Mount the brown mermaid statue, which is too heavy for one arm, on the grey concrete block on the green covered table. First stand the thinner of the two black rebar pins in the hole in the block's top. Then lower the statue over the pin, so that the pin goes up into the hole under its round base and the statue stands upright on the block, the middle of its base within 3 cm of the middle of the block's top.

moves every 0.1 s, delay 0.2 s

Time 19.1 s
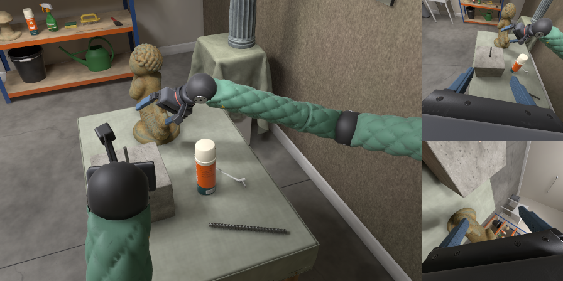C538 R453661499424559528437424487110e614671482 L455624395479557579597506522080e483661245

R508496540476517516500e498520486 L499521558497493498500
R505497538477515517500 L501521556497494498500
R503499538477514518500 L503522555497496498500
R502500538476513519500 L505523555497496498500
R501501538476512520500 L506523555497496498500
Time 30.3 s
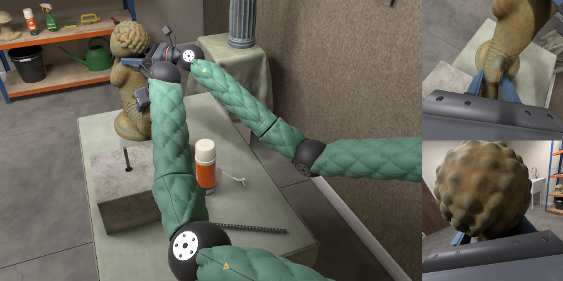C538 R429621528400502509509501600077e581675459 L449649493458575551578501563038e499632341

R494463473500499505500 L503467483501497500500
R492462463501497506500e482495486 L501468476501495501500
R491461454501497505500e481497483 L500468467502495501500
R492459446501496505500e481497483 L501466460502495501500
R495460442501496506500e483498483 L503468457502494502500
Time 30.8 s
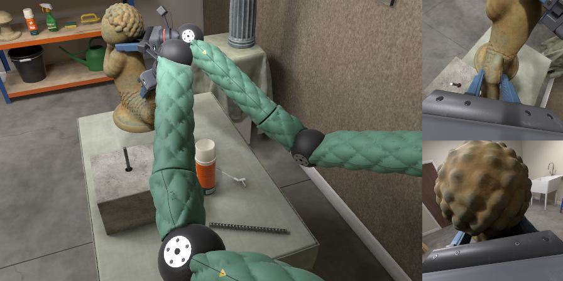C538 R427609515400505499499501600077e576670459 L452634483455576547573501569037e492628333

R498464442502495506500e485500482 L506472458502494502500
R497472443501495505500 L505479459502494501500
R495480447501496505500 L503487462502494501500
R493488452500496505500 L500495468501495501500
R492494459499496504500 L498499473501495501500
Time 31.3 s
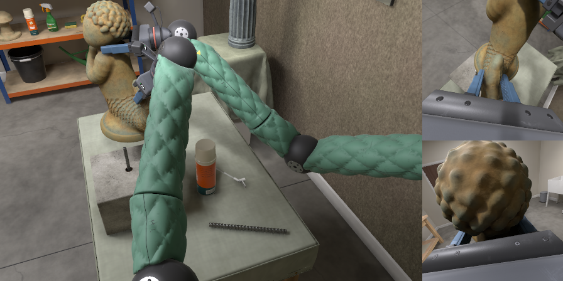C538 R424599486401503485485500599077e572672453 L453625458448575541563500578037e484630316

R493497467499498503500 L498501480500496501500
R495496471499499503500e490507481 L500500482501498501500
R499492475499500503500e490506482 L502496486501498501500
R501488477499501504500 L503493487
R503486483 L503492491
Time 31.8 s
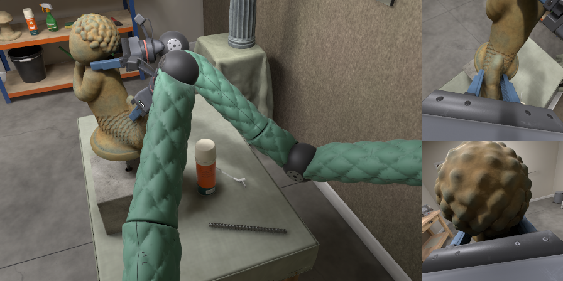C538 R420603470403503475475501597077e570675448 L452629445445576535555501584037e481634308

R503486487500503504500 L503492496502501502500
L502492500
hold
R501488497
L502492503
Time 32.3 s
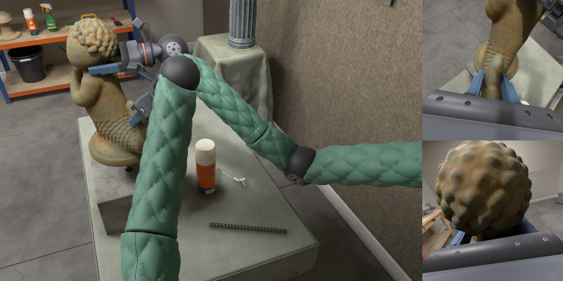C538 R420603467403503474474499597077e570676447 L452630443445575536554500584037e481635306

L502490501
L502489500501501502500
R503484493499503504500
R503485493498503504500 L503490499500501502500
R503487494497503503500 L503490499
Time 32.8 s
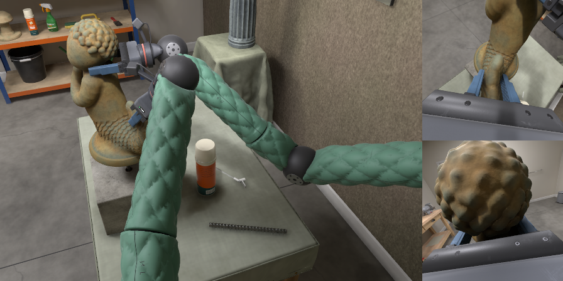C538 R420603468403503474474500597077e569676447 L452630443445575535554500584037e481635306

R503488494497503503500 L503491499499501501500
R503488495497503503500
L502491500
L502490500501501502500
hold
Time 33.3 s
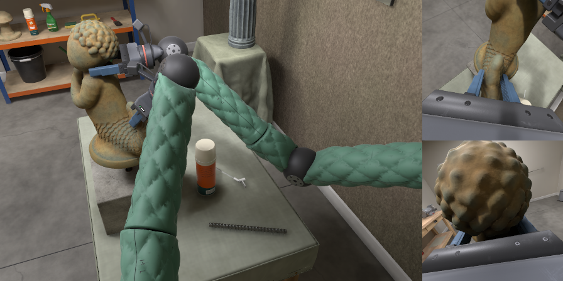C538 R420604468403503474474503597077e570677446 L452630442445577533555502584037e481634306

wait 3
R502486495 L502492502
R502487496 L502493502
R502488496 L502493502
R502489495 L502494501
R503489494 L502494501
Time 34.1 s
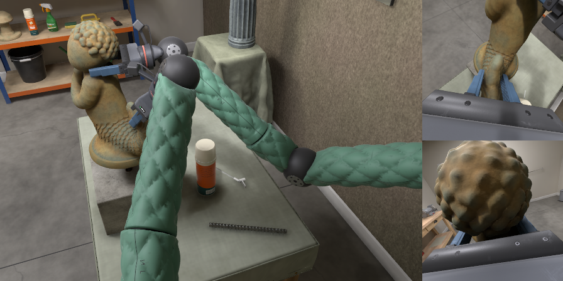C538 R420605468403503474474503597077e570677446 L452631442445577533554502584037e481634306

R503489494 L502494501
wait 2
R502486495
hold
L502491501
R503489494 L502494501
R502493494 L502498500
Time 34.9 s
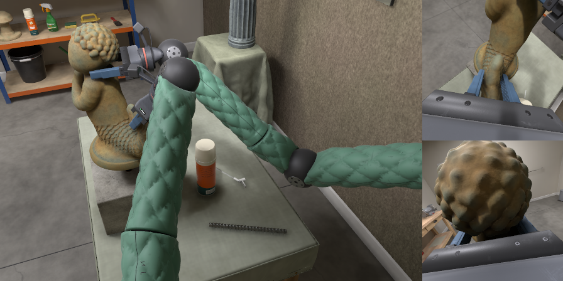C538 R420606468403503474474503597077e570678446 L452632442445577533554502584037e481635306

R502501495 L502505500e505511506
R502506495 L502510501
R502511495 L502515501
R501511495e501513485 L502515501
R502510495e500512485 L502514501
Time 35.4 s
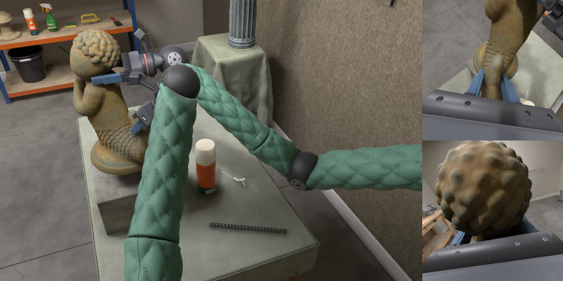C538 R420613468404502474474503596077e573682445 L452639442445577533554502584037e482641305

R502509494e500511487 L502513500
R502505494e499508488 L502509500
R501502494 L502506500
R501497494 L501500501
R502496494 L501498501
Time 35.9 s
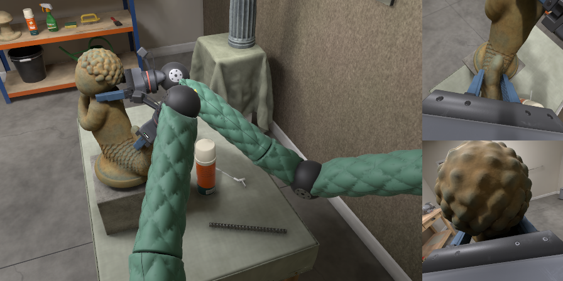C538 R420625468403503474474503597077e576687442 L452651442445577533555502584037e483646303

R502495495 L502496501
R502496495 L502497501
R501497495
hold
hold
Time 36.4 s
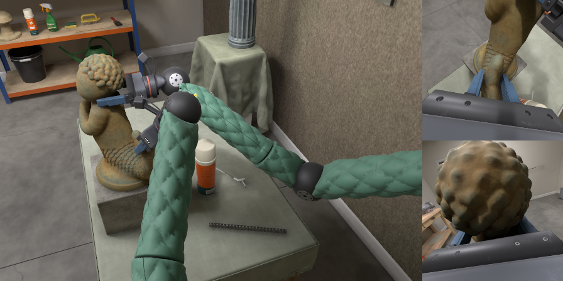C538 R420627467403503474474503597077e576688442 L453653442445576534555502584037e483647302

R501502495499504503533 L501497501500500500540
L501497501500501500540
L501497502500501501540
R500499499 L500497501500500501540
L499498499500500500527
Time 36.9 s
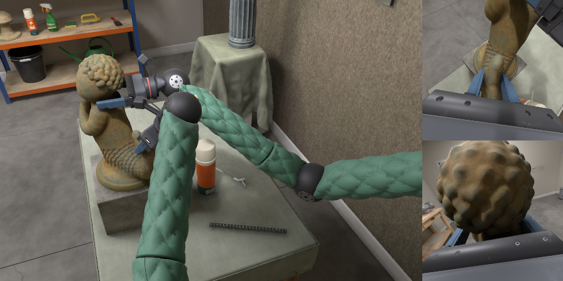C538 R421628466403501476476503597110e577690440 L453652443445576534555502583064e484647303

R500499499
L500498498
hold
L502497499
R504497499 L503494498
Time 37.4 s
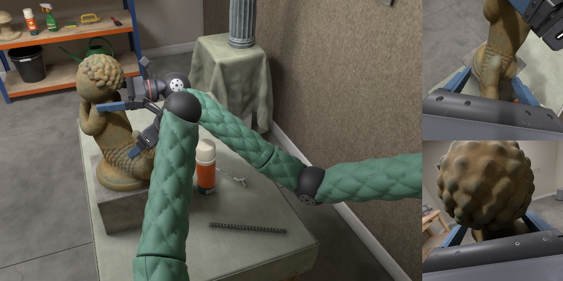C538 R420628467403500477477503597110e577690440 L452652443445576534555503583091e483647303

R508496500 L505491496
R514495502 L508485493
R520493503 L512479491
R526491504 L516472489
R531487505e512505507 L519466488
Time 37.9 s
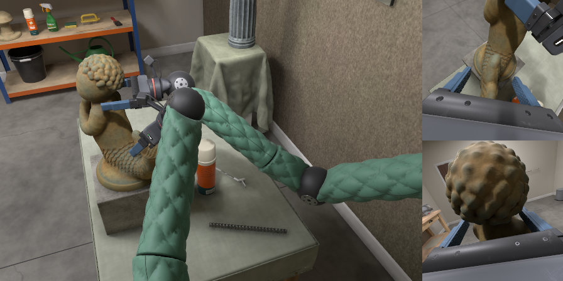C538 R426627468403500477477503597110e581692442 L456647441445576534555503583091e483645302

R533482506e512503508 L519462487e491472496
R533480506e512501510 L519461487e490467496
R531477506e510498512 L516463488e494476500
R527478504e507497511 L514468490e495477500
R519483503e503496507 L510476492e495476498
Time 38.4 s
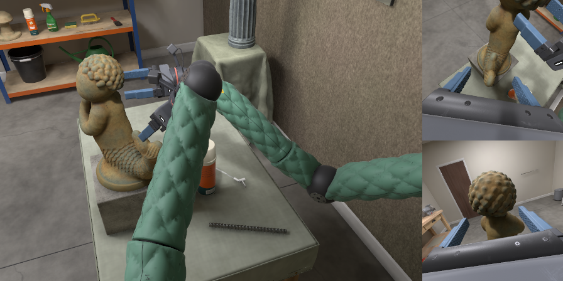C538 R444618472403500478478503597110e590695447 L466627434445576534555502583091e478633300

R511489501 L506485494e496481498
R505494499 L503492497e499493501
Le501501503
hold
hold
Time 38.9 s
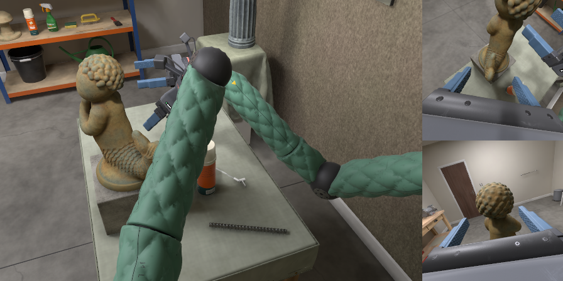C538 R448614473403500477477503597110e592695450 L468622433445576534555503583091e476624299

hold
R501497498
L501498498
R500498498
hold
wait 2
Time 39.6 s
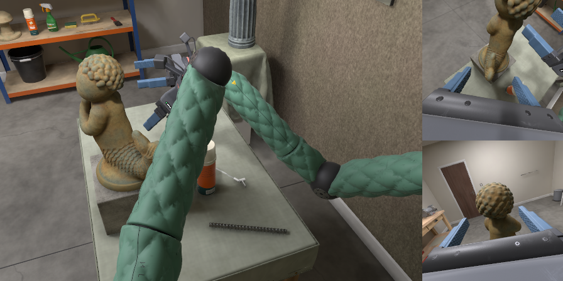C538 R448614473403500477477503597110e592694449 L468622433445576534555503583091e476624299

hold
hold
hold
hold
hold
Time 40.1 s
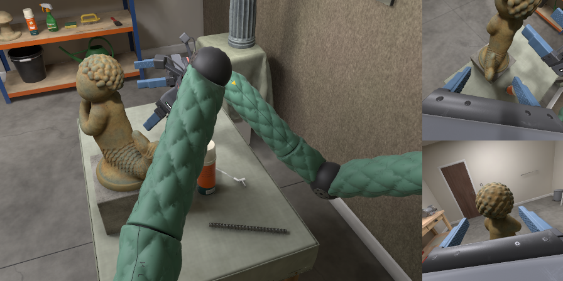C538 R448614473403500477477503597110e592694449 L468622433445576534555503583091e476624299

hold
hold
hold
hold
hold
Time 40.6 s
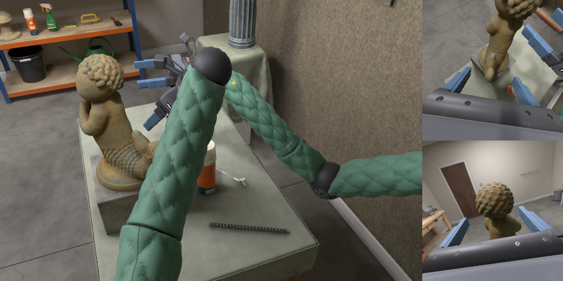C538 R448614473403500477477503597110e592694449 L468622433445576534555503583091e476624299

done
